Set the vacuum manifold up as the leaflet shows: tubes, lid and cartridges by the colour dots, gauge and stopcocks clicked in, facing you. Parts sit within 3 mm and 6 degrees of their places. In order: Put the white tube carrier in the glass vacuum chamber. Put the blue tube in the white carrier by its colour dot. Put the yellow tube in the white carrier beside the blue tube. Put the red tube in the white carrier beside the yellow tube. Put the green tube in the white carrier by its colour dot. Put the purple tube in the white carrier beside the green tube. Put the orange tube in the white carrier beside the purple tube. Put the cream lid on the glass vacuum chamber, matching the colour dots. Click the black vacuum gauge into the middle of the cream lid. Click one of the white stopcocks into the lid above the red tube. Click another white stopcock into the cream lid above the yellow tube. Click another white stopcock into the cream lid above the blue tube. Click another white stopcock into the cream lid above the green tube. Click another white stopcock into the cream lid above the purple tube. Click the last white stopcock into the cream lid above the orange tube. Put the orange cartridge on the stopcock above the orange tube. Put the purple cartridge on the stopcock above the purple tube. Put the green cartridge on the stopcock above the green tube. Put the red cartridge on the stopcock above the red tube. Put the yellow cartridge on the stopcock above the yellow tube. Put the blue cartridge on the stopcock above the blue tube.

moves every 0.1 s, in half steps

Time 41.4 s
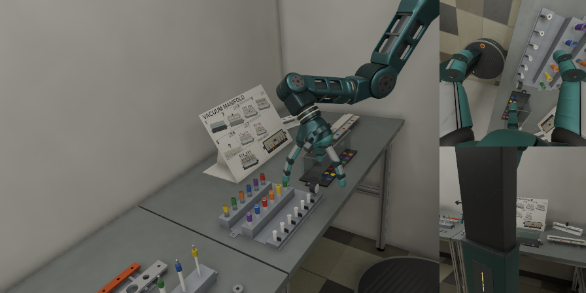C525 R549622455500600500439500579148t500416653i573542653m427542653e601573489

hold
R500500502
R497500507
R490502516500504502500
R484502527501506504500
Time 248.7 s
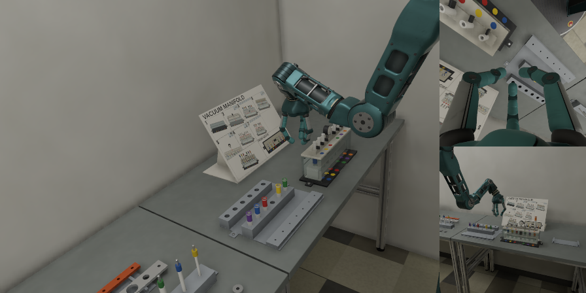C525 R547620506501600501450501414027t500478652i519511653m481511653e582583447

R429528420498484502500
R431530419498484500500
R431530419498484500500
R430528422498484502500
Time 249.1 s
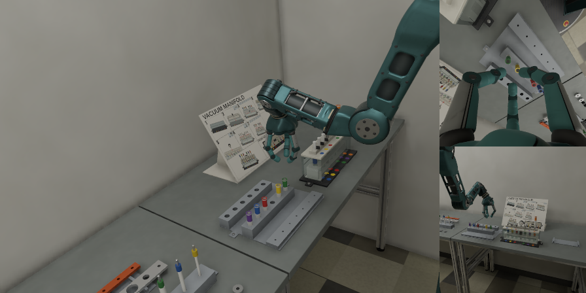C525 R531626489500600500460500408027t500478652i519511653m481511653e579584440

R429528420498484502500
R429528420500484500500
R429530420500484500500
R430530422498482502500
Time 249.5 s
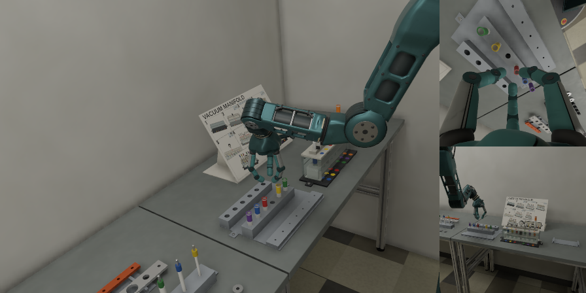C525 R516632472501600501471501404027t500478652i519511653m481511653e573582435

R432532421498484502500
R436532427498486502500
R444536436498486500500
R463542457
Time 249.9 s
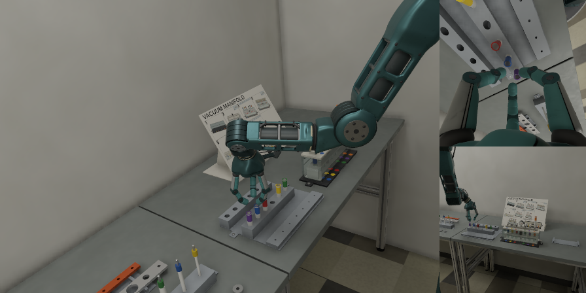C525 R502640457500600500482500402027t500478652i519511653m481511653e564578431

R483546478500496502500
R495538495
R500526500
R500514502
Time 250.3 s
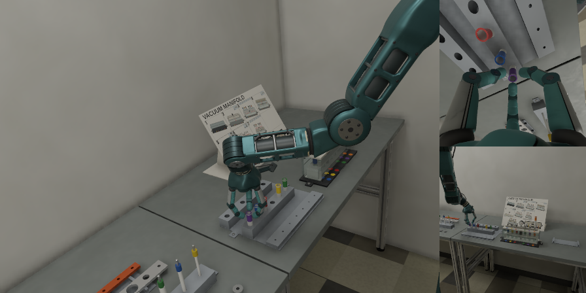C525 R499647454500600500484500401027t500478652i519511653m481511653e561577430

R500508500
hold
hold
hold
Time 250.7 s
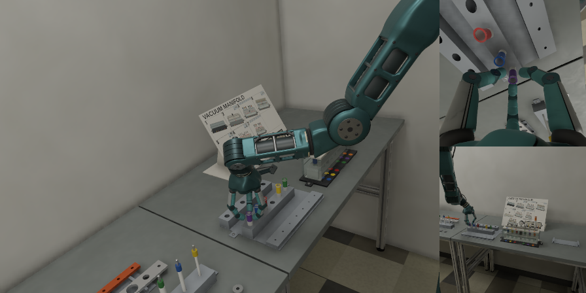C525 R499649454499600500484500401027t500478652i519511653m481511653e561577430

hold
R500500500500500498500
R500502498500498498500t500502500i497498500m503498500
Rt500508500i492496500m508496500
Rt500511500i491495500m509495500
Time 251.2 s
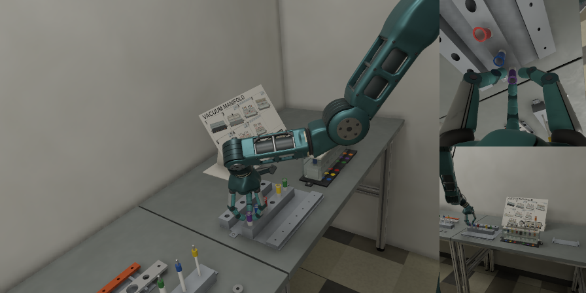C525 R499649454500600500485500401025t500479652i518510653m482510653e561576430

Rt500503499i495497498m505497498
Rt500500501i498499499m501499499
Rt500504498i493496496m507496496
Rt500511496i488493494m512493494
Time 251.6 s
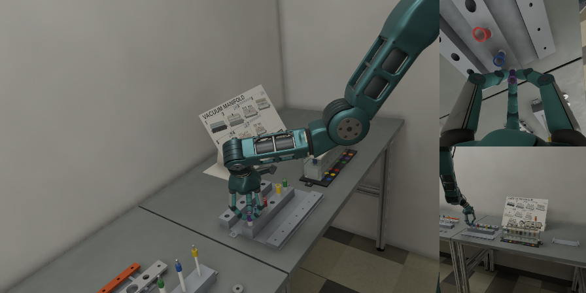C525 R499649454500600500485500401013t500484653i512507652m487507652e561576430

Rt500514493i483490490m518490490
R500498500
R500488500
R500476500
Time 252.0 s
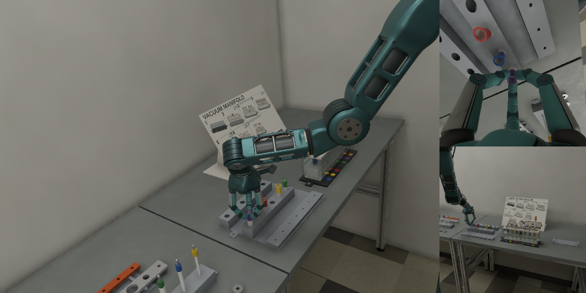C525 R499648454500600500485500401010t500486652i511506652m489506652e561577430

R500454500
R500434502
R505426505500502500500
R512430514500506498500
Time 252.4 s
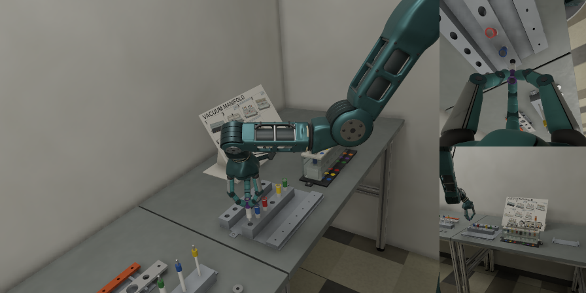C525 R500636454500600500484500401010t500486652i511506652m489506652e563578430

R532440536500514498500
R549450559500520500500
R564462573500524500500
R568468577500528498500
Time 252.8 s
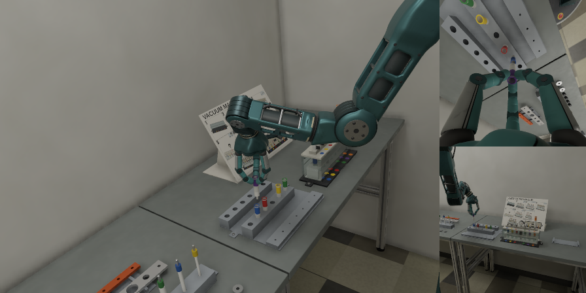C525 R509624465500600500471500404010t500486652i511506652m489506652e568580434

R568472579500528498500
R568474579500528500500
R568476579502528500500
R568476579502526498500
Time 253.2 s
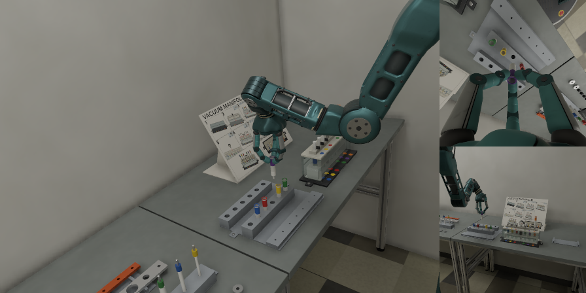C525 R524619481499600500452499412010t500486652i511506652m489506652e573581440

R569476581500524498500
R569476581500522498500
R571478580502522498500
R568478579502522500500
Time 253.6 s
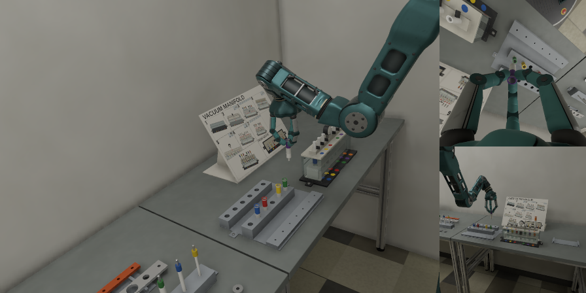C525 R537614496500600499440499420010t500486652i511506652m489506652e577581447

R568478579502524500500
R569480581502526500500
R571480580500528498500
R571480580500530498500
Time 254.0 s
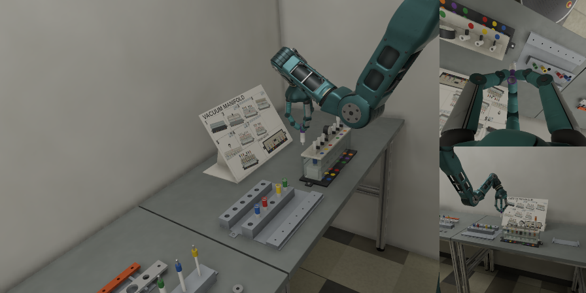C525 R555609515500600499424499435010t500486652i511506652m489506652e579579457

R569482581502532498500
R569482581502532500500
R568482579502534500500
R568486575502536500500
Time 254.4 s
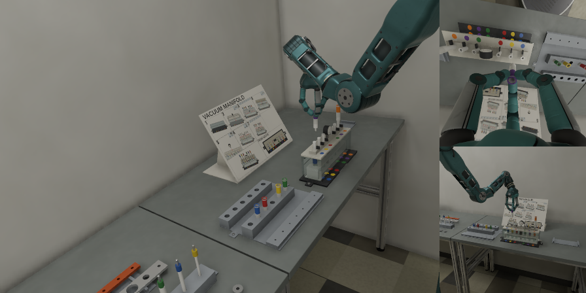C525 R568606530500600499412500452010t500486652i511506652m489506652e582573470

R568488577502534498500
R568490579500532498500
R566494579500530500500
R564502575502528500500
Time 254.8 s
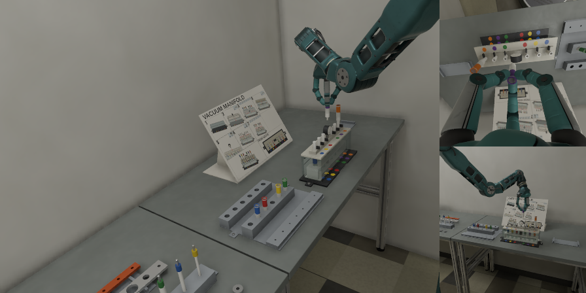C525 R583604546500600499403500475010t500486652i511506652m489506652e586563484

R551516559502522500500
R536528539502514500500
R517530518502506500500
R503522504
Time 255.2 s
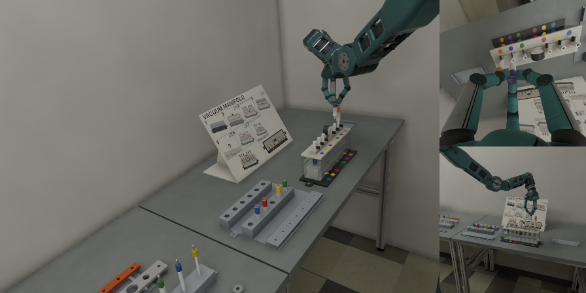C525 R593609557500600499401500489010t500486652i511506652m489506652e590556492

R498512498
R498508498
R500504500
hold
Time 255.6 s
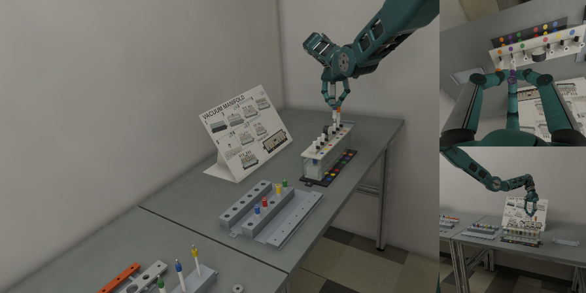C525 R593610557500600500401500489010t500486652i511506652m489506652e590556491

hold
hold
hold
R500502500500502500500
R500508500
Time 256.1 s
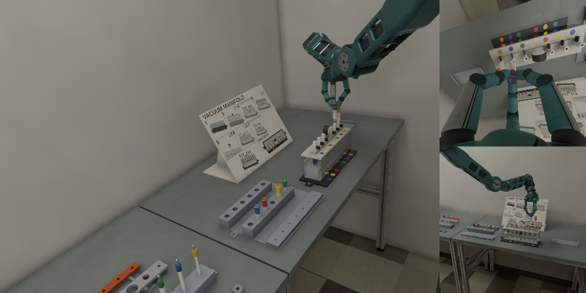C525 R593611557500600500401500490010t500486652i511506652m489506652e590556491

R500510500
R500510498
R500510498
R500510500
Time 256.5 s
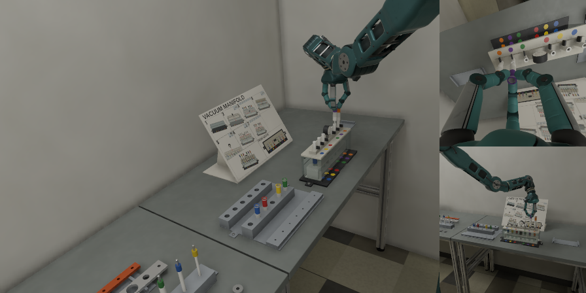C525 R593613557500600500401500490010t500486652i511506652m489506652e590557491

R500510500
R500510500
R500510500
R500510500
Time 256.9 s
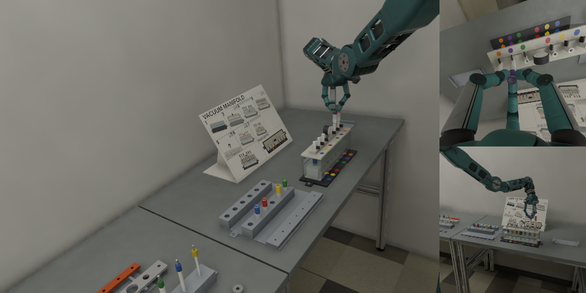C525 R593615557500600500401500490010t500486652i511506652m489506652e590556491

R500508500
hold
hold
Rt500511494i487491492m513492492
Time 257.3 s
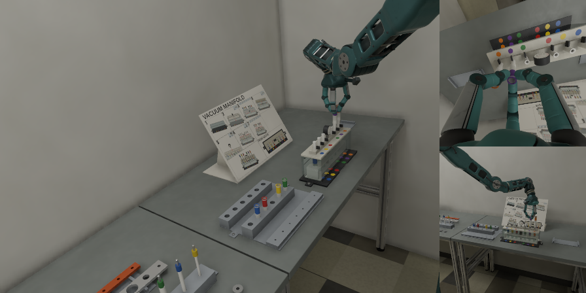C525 R593616557500600500401500490010t500486652i511506652m489506652e590556491

Rt500505498i494496497m506497497
Rt500499500i501500500m499500500
Rt500499500
Rt500498500i501501500m499501500
Rt500498500i502501500m499501500
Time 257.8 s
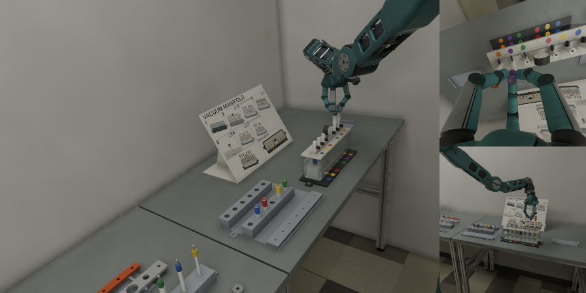C525 R593616557500600500401500490014t500483653i512507652m487507652e590556491

Rt500497500i503502500m497502500
hold
Ri503502500m497502500
hold
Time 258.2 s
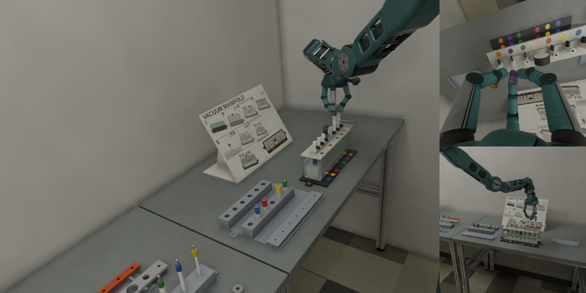C525 R593616557500600500401500490021t500481653i516509652m484509652e590556491

hold
hold
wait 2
R500488500
R498476500t500497500i502501500m498501500
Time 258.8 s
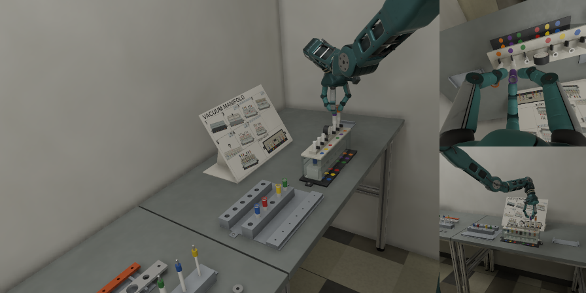C525 R593614557500600500401500490022t500481653i517510652m483510652e590557491

R495460497
R490450489t500498500i502501500m498501500
R471464468500496500500
R449490445498492500500
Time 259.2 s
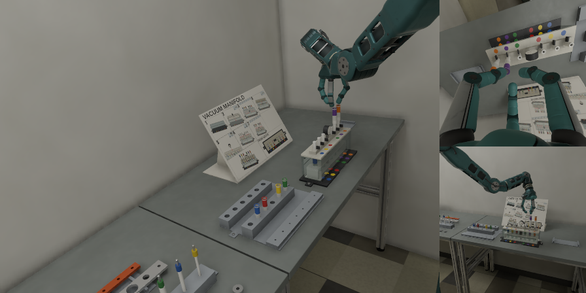C525 R588607553500600500401500488027t500478653i519511652m481511652e588559489

R433514429498490500500
R428526424500488500500
R428536422500484500500
R428540424498478500500
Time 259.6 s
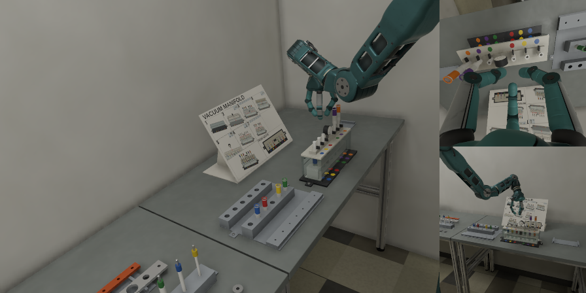C525 R575611539500600501402500480027t500478653i519511652m481511652e583569476

R430542424498478500500
R430544426498480500500
R430546426500484502500
R430546426500486502500
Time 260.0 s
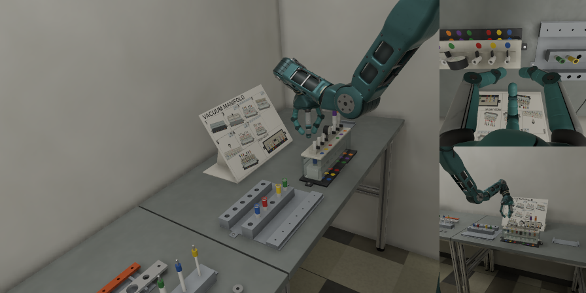C525 R558622521500600501407500464027t500478653i519511652m481511652e579576463

R430548426498488500500
R430546428498492500500
R432546427500494500500
R432548427
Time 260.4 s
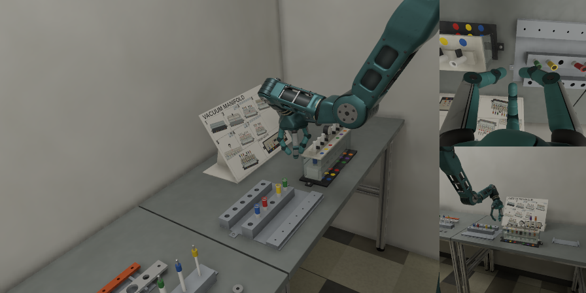C525 R543632506501600500409501459027t500478653i519511652m481511652e575578454

R435550431498504502500
R442550438498508502500
R464552459500508502500
R483554480500506502500
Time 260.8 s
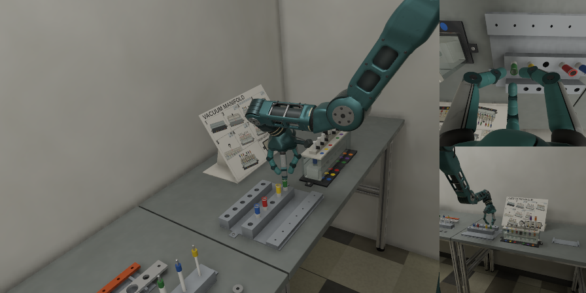C525 R532643495500600501407500463027t500478653i519511652m481511652e570577450

R495542495
R498526500
R500514502
R500508500
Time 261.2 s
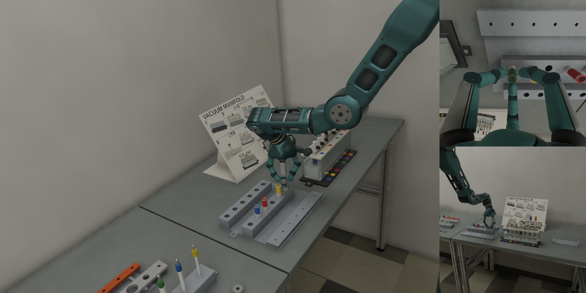C525 R532649495499600500407500464027t500478653i519511652m481511652e568576451

hold
hold
hold
hold
R502500502500500498500
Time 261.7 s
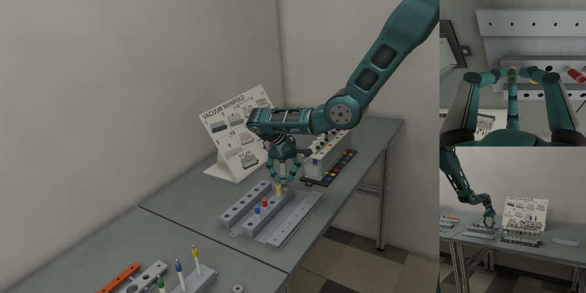C525 R532649495499600500407500464027t500478653i519511652m481511652e568576451

Rt500503500i498499500m502499500
R502500500t500509500i493496500m507496500
Rt500505500i497498500m503498500
Rt500505498i494496497m506496497
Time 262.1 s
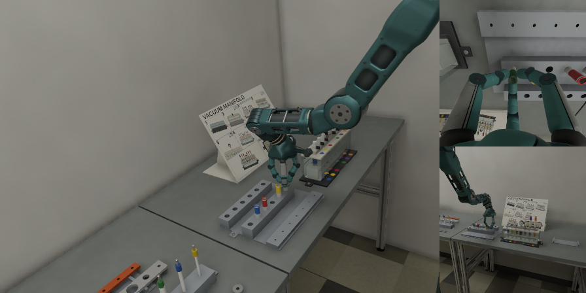C525 R532649495500600500407500464016t500484653i515508652m485508652e568576451

Rt500502500i498499500m502499500
Rt500504501i497498501m503498501
Rt500501499i499499499m501499499
Rt500506496i492495495m508495495
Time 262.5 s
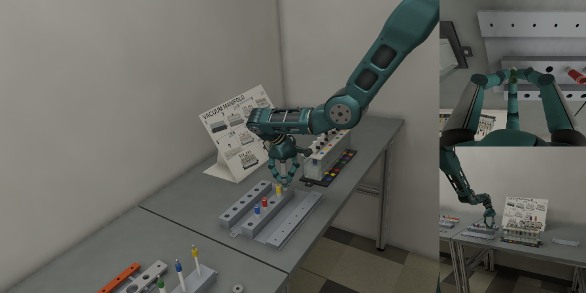C525 R532649495500600500407500464013t500486652i513508652m487508652e568576451

Rt500510493i486492490m514492490
Rt500511494m514492491
Rt500510495
R500494500500496500500i487493493
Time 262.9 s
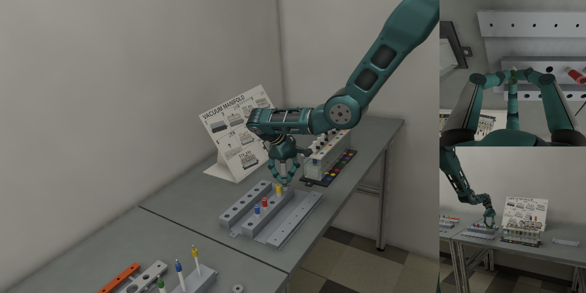C525 R532649495500600500407500464010t500487651i512507651m488507651e568576451

R500488500500492500500
R500480500500486500500m513493493
R500470500500480500500
R500444500500472500500
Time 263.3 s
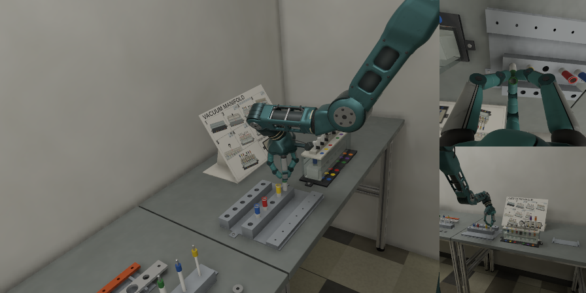C525 R532643495500600500412500453010t500487651i512507651m488507651e570578449

R502418502498468500500
R510404511500468500500
R524406523500470498500
R538418541500480498500
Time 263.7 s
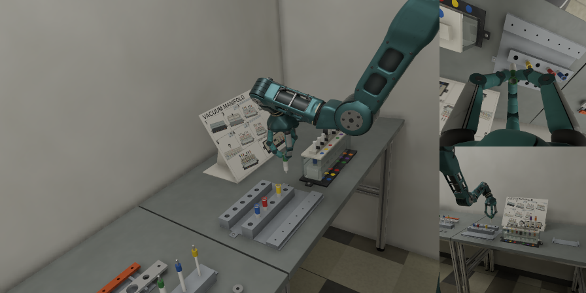C525 R535624498500600500425500434010t500487651i512507651m488507651e574580448

R553434557500490500500
R563448567500500500500
R568458573500508500500
R568464573500514500500
